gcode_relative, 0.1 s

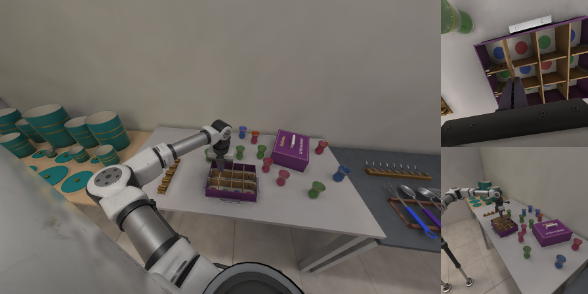R 649 265 91, 0 0 -100, 37 -93 0, 2. Base. Camera 244 41 630, 66 37 -65, 49 -87 0

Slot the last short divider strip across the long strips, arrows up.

G91 G1 X-0.1 Y-0.1 Z-7.8 A0.0 B0.0 C0.0 S0.0
